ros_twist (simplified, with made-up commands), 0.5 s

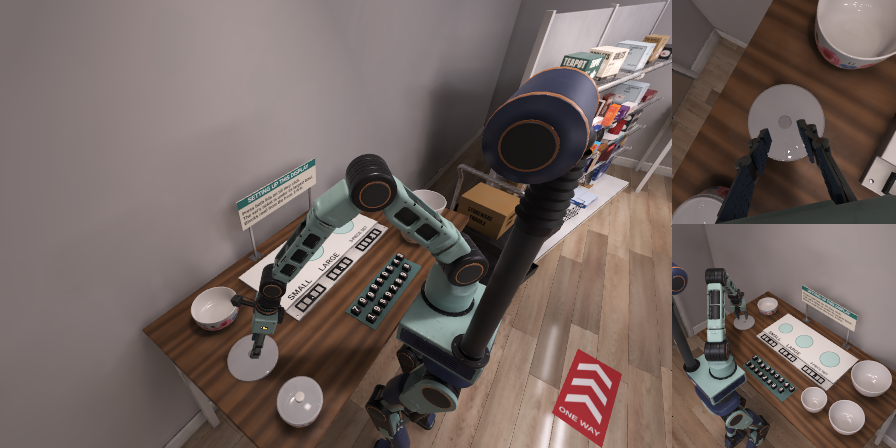R 438 390 73, 21 21 -96, 69 -72 0, 46. Base. Camera -58 672 944, 46 -63 -62, -81 -59 1

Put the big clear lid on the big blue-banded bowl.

twist: {linear: {x: 0.008, y: 0.006, z: -0.024}, angular: {x: 0.00, y: 0.00, z: 0.00}}
gripper: {position: 0.046}
cmd_vel: {linear: {x: 0.000, y: 0.000}, angular: {z: 0.000}}
